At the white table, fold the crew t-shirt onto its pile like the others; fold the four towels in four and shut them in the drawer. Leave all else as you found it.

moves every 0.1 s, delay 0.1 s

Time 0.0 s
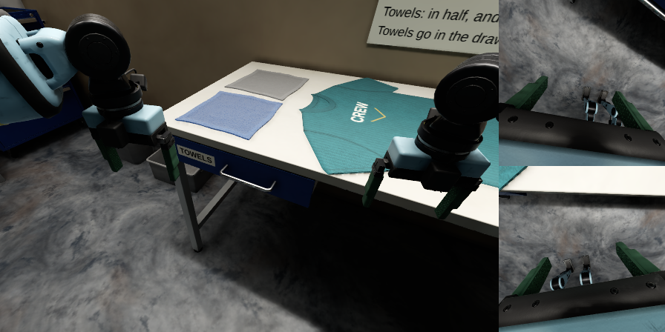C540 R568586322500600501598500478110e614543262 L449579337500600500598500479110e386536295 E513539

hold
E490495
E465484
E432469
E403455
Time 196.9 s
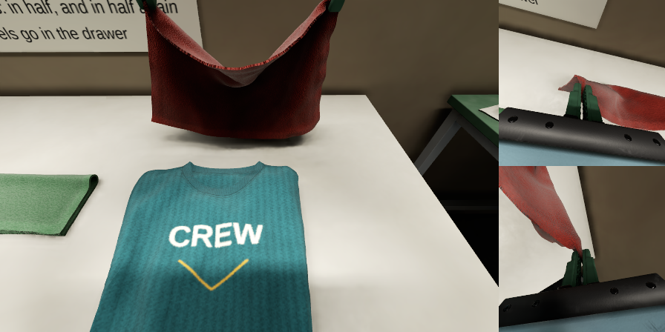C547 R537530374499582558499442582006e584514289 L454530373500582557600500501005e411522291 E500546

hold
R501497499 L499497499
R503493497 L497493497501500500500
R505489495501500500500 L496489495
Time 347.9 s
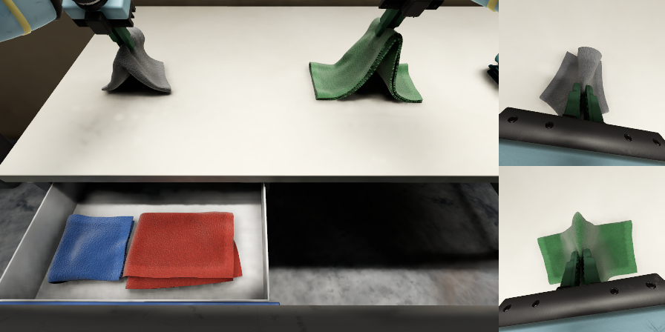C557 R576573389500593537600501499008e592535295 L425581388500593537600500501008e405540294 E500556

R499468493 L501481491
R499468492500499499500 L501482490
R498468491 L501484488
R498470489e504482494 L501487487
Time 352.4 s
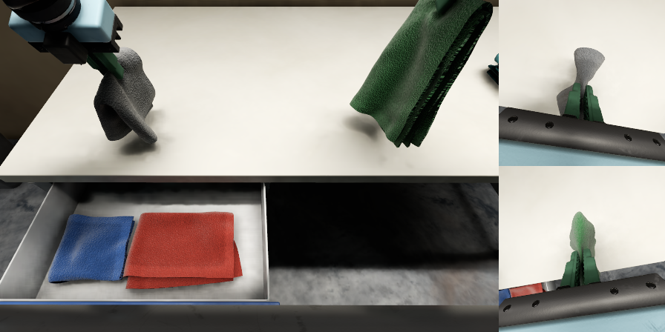C557 R569543344500593537600500501008e619521273 L439569343500593537600500501008e379535277 E500556

B496520500
B495525500
B494529500
B494532500
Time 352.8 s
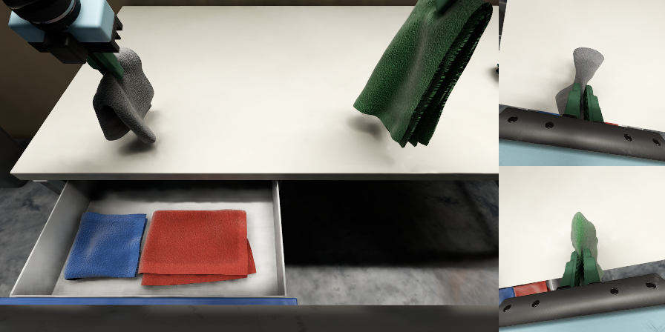C557 R569543344500593537600500501008e619521273 L439569343500593537600500501008e379535277 E500556

B494534500
B493535500
B493536500
B493536500
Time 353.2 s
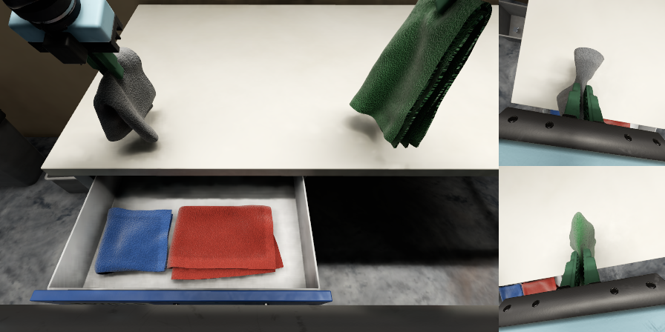C557 R569543344500593537600500501008e619521273 L439569343500593537600500501008e379535277 E500556

B493535500
B493533500
B494530500
B495526501
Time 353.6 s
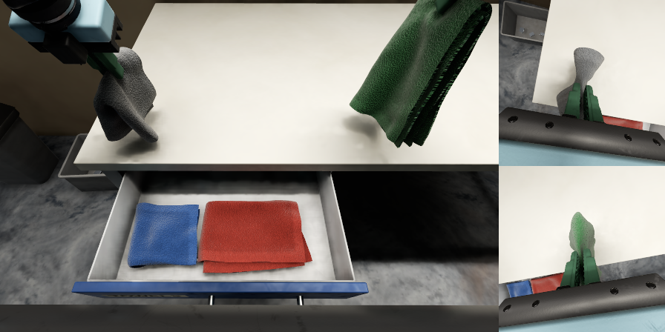C557 R569543344500593537600500501008e620521273 L439569343500593537600500501008e379535277 E500556

B496522501
B496518500
B497513499
B499507500
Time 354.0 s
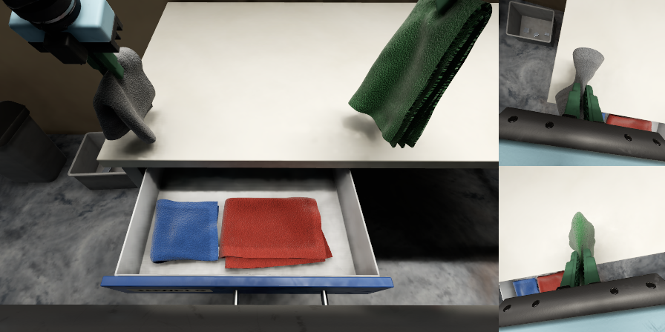C557 R569543344500593537600500501008e620521273 L439569343500593537600500501008e379535277 E500556

hold
hold
hold
hold
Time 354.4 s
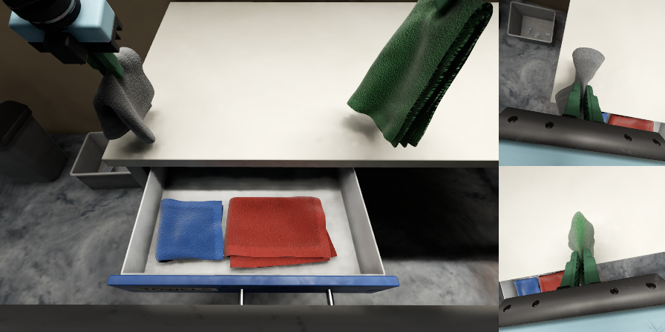C557 R569543344500593537600500501008e619521273 L439569343500593537600500501008e379535277 E500556

hold
hold
hold
hold
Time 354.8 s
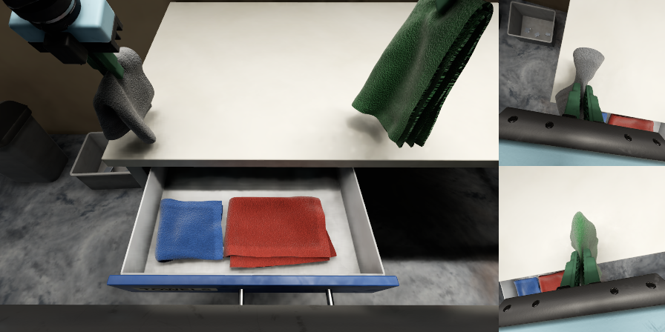C557 R569543344500593537600500501008e619521273 L439569343500593537600500501008e379535277 E500556

hold
hold
hold
hold
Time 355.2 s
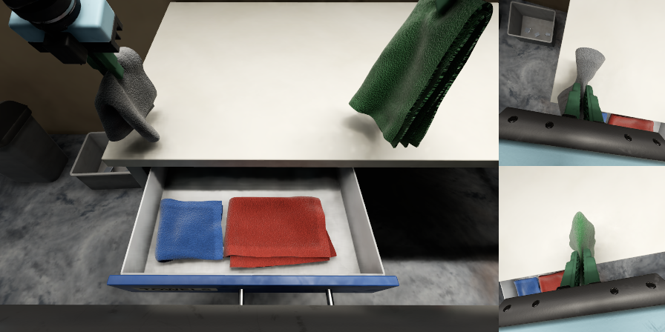C557 R569543344500593537600500501008e619521273 L439569343500593537600500501008e379535277 E500556

hold
hold
hold
hold
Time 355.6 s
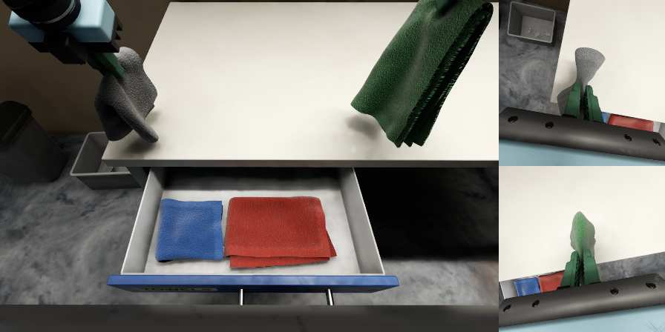C557 R569543344500593537600500501008e619521273 L439569343500593537600500501008e379535277 E500556

hold
hold
hold
hold
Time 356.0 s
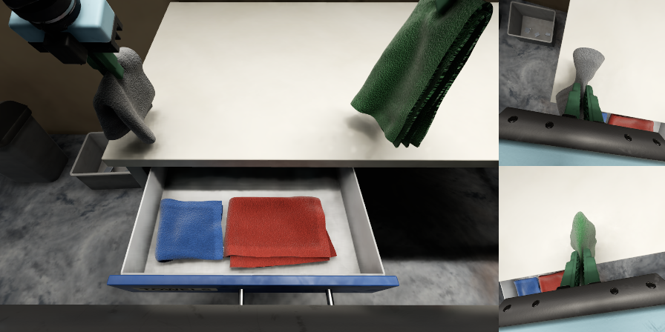C557 R569543344500593537600500501008e619521273 L439569343500593537600500501008e379535277 E500556

hold
hold
hold
hold
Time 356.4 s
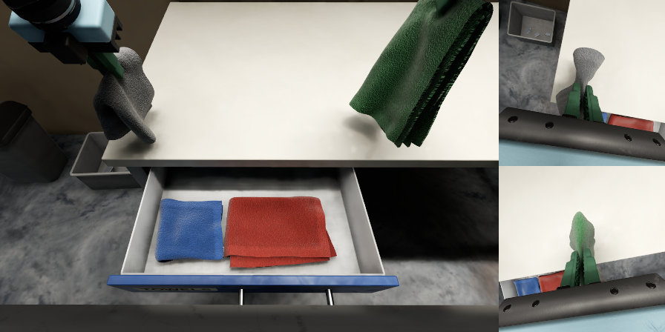C557 R569543344500593537600500501008e619521273 L439569343500593537600500501008e379535277 E500556

hold
hold
hold
hold
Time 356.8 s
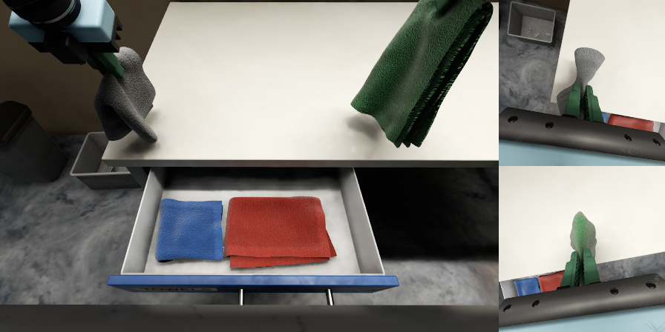C557 R569543344500593537600500501008e619521273 L439569343500593537600500501008e379535277 E500556

hold
hold
hold
hold
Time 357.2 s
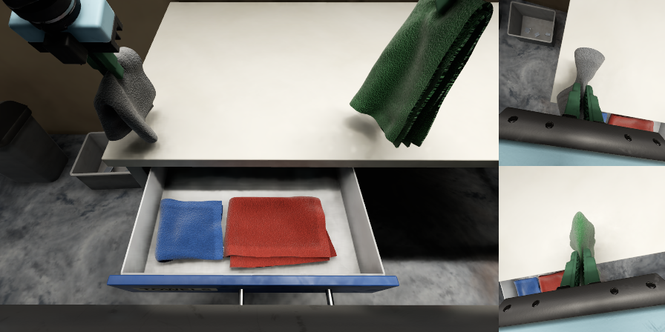C557 R569543344500593537600500501008e619521273 L439569343500593537600500501008e379535277 E500556

hold
hold
hold
hold
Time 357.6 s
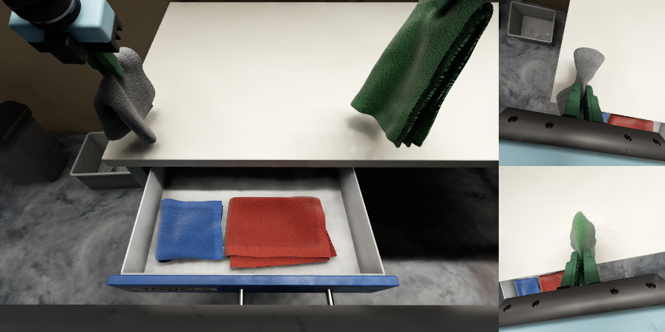C557 R569543344500593537600500501008e619521273 L439569343500593537600500501008e379535277 E500556

hold
hold
hold
hold
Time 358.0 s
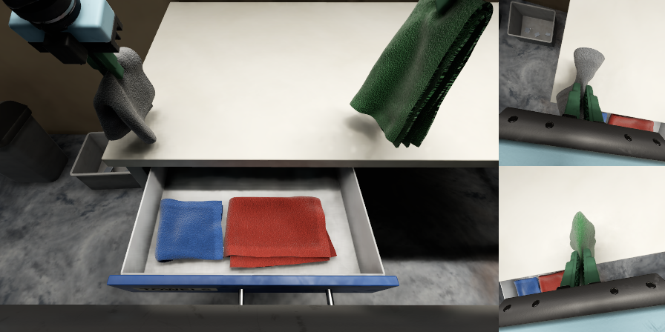C557 R569543344500593537600500501008e619521273 L439569343500593537600500501008e379535277 E500556

hold
hold
hold
hold
L501503503
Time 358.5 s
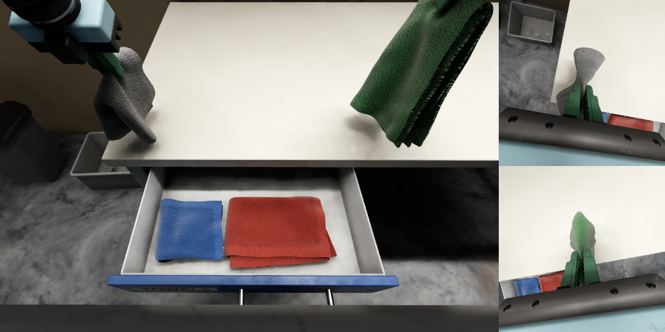C557 R569543344500593537600500501008e619521273 L439569343500593537600500501008e379535277 E500556

L503506506
L505509509
L506510510
L507510508501501500500
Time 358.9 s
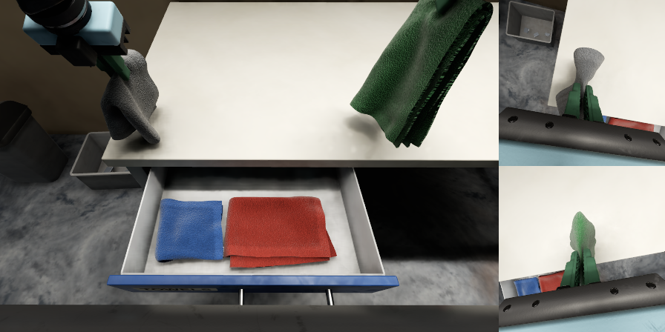C557 R569543344500593537600500501008e619521273 L440572346500593537600500501008e381536278 E500556

L508510506
L511508503
L515507501500500501500
L520505500500500502500
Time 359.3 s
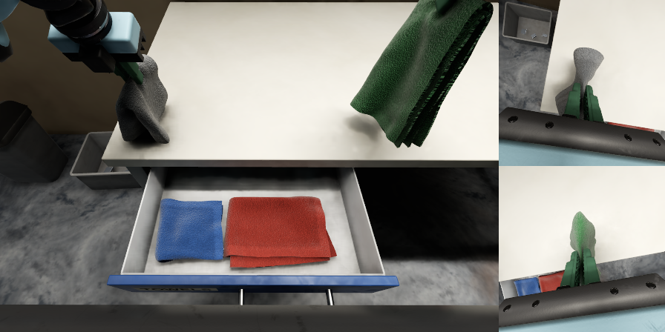C557 R569543344500593537600500501008e619521273 L445576348500593538600500500008e383537281 E500556

L524505499500500502500
L527505499500499502500
L529505500500499503500e524497515
L529506500500500503500e525494514
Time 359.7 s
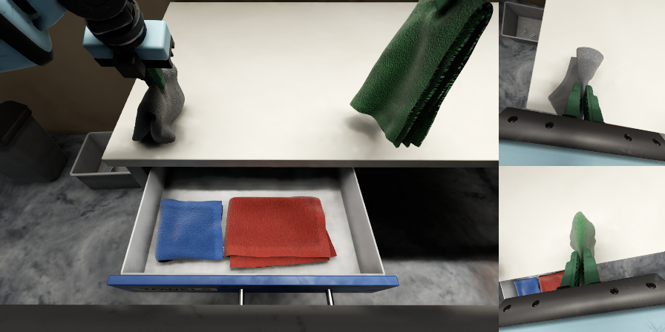C557 R569543344500593537600500501008e619521273 L455578348497593537600503501008e391538287 E500556

L527506500500500503500e525496513
L525507500500499504500
L524510499500499504500
L524512499501500504500
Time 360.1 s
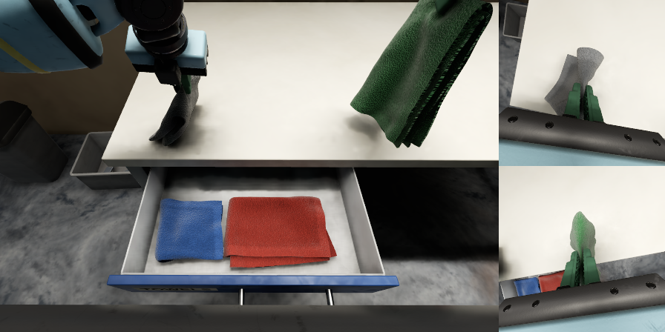C557 R569543344500593537600500501008e619521274 L467581348491592537600508502008e402536293 E500556

L524513499501500505500
L523514500500499505500
L523514500500499505500
L522514500500499505500
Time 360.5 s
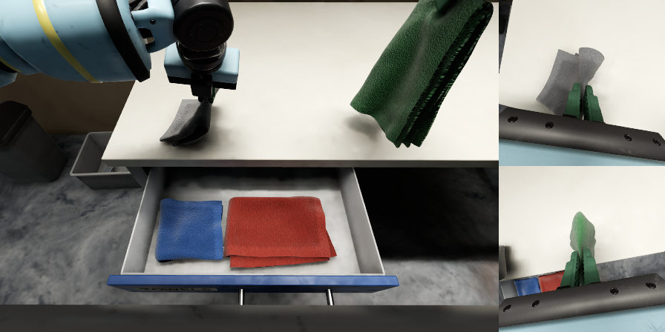C557 R569543344500593537600500501008e619521274 L477587348485592537599515503008e413538297 E500556

L521513500500499505500
L521513500500499506500e528501504
L521513499501499506500
L521512499501499506500
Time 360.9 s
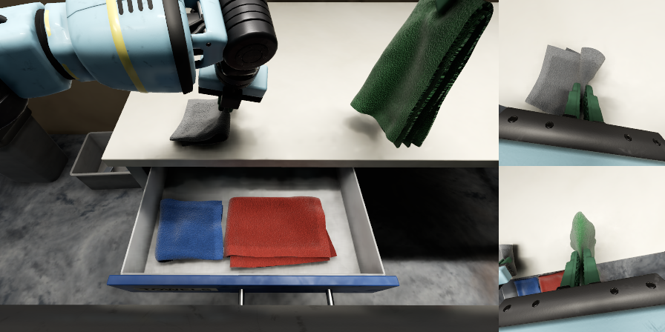C557 R569543344500593537600500501008e619521273 L487593348478590537597523504008e426540300 E500556

L520512500500499505500
L519512500500499505500
L517511500500499505500
L514508500501499504500
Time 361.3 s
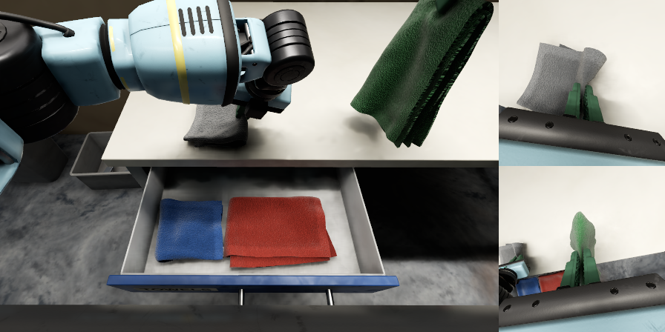C557 R569543344500593537600500501008e619521273 L495599348470588537595530506008e439543300 E500556

L510506500501499503500
L506504499500500502500
hold
hold
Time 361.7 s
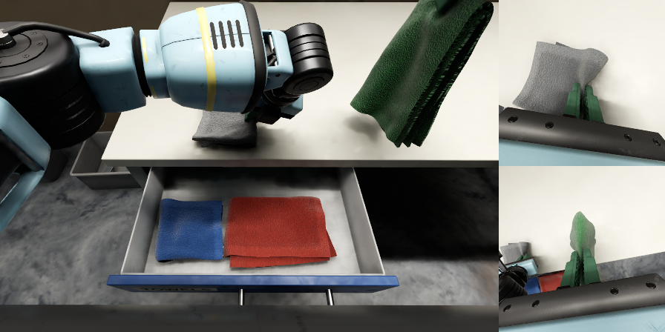C557 R569543344500593537600500501008e619521273 L499601348467587537594533506008e446544300 E500556

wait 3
L500499500500500500510
L501498500500500500522
L502496500
L503495500500500500506
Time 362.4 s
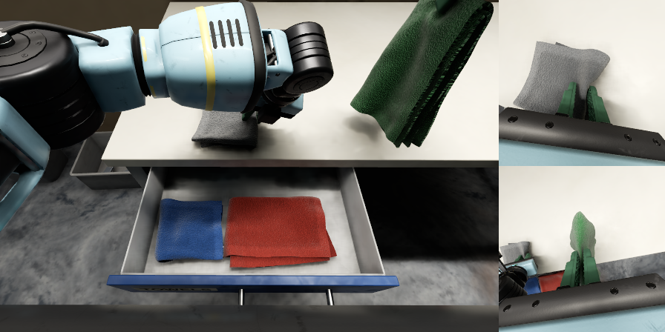C557 R569543344500593537600500501008e619521273 L499600348467587537594533506028e446544300 E500556

L504491499
L504486498499500499503
L505480496498500497500e500488500
L505477495498500496503e495486499
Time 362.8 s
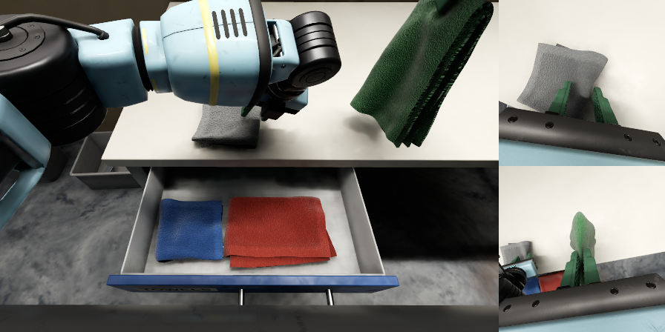C557 R569543344500593537600500501008e619521273 L501596347468587536594533506037e447542300 E500556

L504481493498500495500e494488500
L502487491498500495500e492495501
L500493487497501495500e486500501
L498498482496501494504e482500501
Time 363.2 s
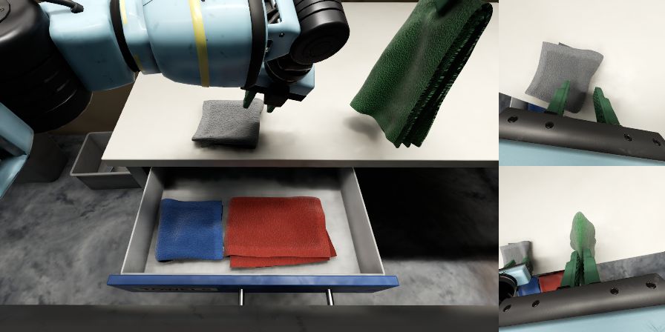C557 R569543344500593537600500501008e619521274 L503588344474590534596526505040e444538300 E500556

L495501473494500494500
L492502466492500493500
L491502461491500493500
L490503457491500493503
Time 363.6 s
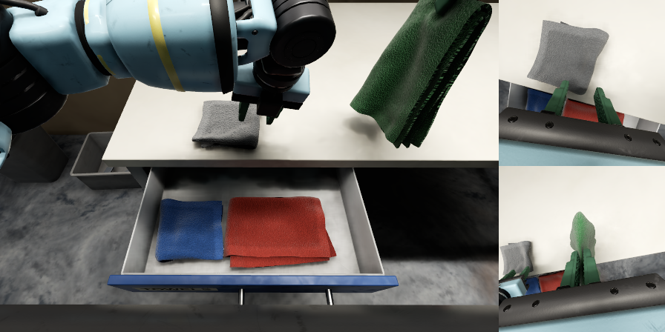C557 R569543344500593537600500501008e619521274 L501589333483595527599517502044e435540300 E500556

L489503455491500493500
L489503456490500493500e473509497
L489504459491500494500
L490505463492500495503
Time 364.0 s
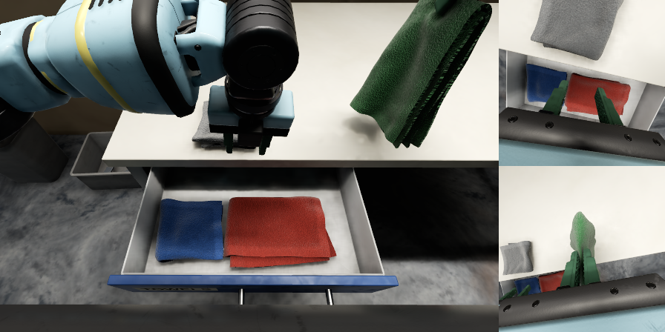C557 R569543344500593537600500501008e620521274 L496590314494599514600506500047e424544300 E500556

L493505470493500496500
L495506478494500498500
L496511485496500499500
L496517490498500500500
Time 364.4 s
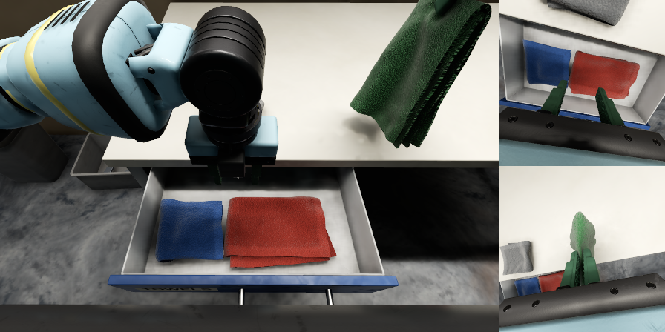C557 R569543344500593537600500501008e620522274 L493592301500600504600500500050e417549298 E500556

L497525493498500500500
L497532494
L498536495499500500500e496518497
L498534495499500500500e497516497
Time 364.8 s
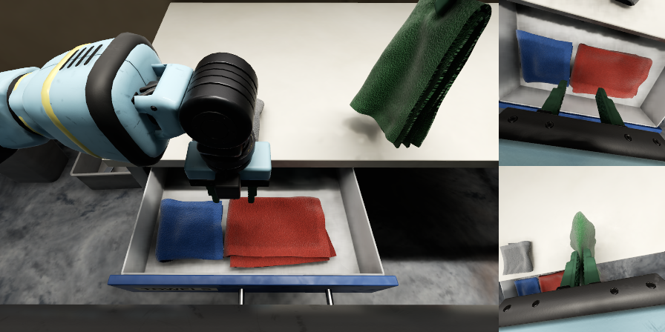C557 R569543344500593537600500501008e619521274 L492602298500600501600500500050e415555297 E500556

L499528496e498513498
L499521497499500500500e499511498
L499511499
hold
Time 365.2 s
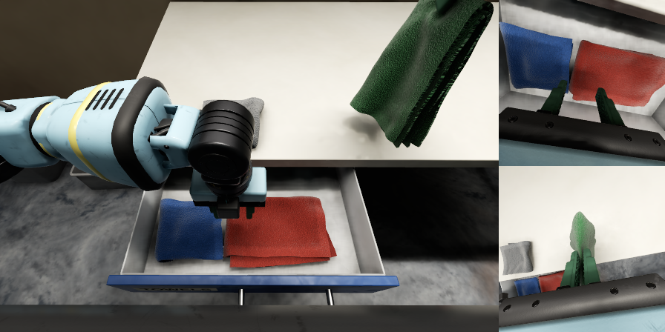C557 R569543344500593537600500501008e619521273 L491614296500600500600500500050e414561296 E500556

hold
hold
L500505501500500498500
L500511502500500496500
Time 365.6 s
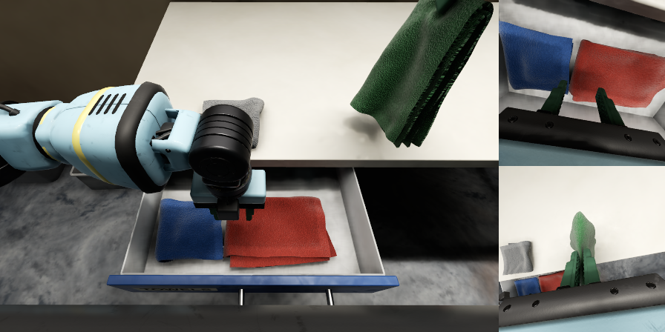C557 R569543344500593537600500501008e619521273 L491615296500600500600500500050e414561296 E500556

L499517502500500495500
L500519503500500495500
L500520503500500494500
L500520503500500494500
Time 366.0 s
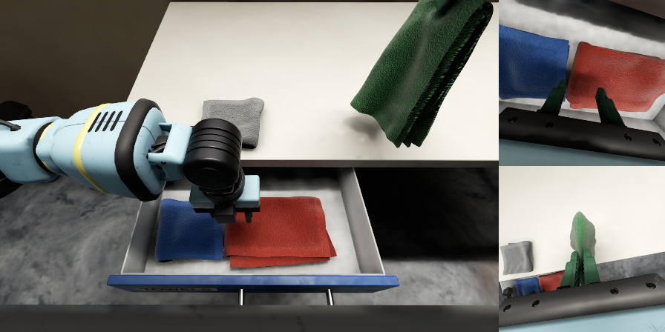C557 R569543344500593537600500501008e619521273 L491623297508600500600492500050e410566294 E500556

L500518502500500495500
L500515501500500497500
L500513500
L500510500
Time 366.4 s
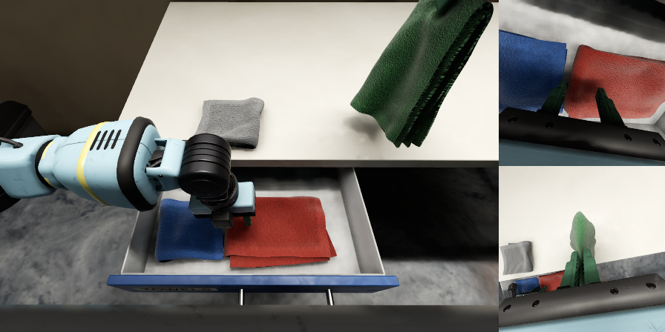C557 R569543344500593537600500501008e619521273 L491630298514599500599486500050e407571291 E500556

L500509500
L500508500
L500507500
L501506500
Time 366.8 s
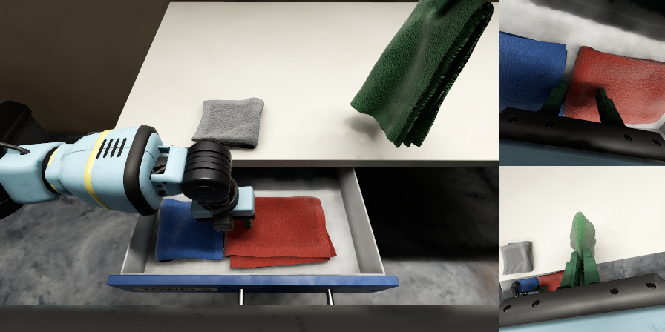C557 R569543344500593537600500501008e619521273 L491634298514599500599486500050e407574290 E500556

L501504500
L501503500
hold
L500502500
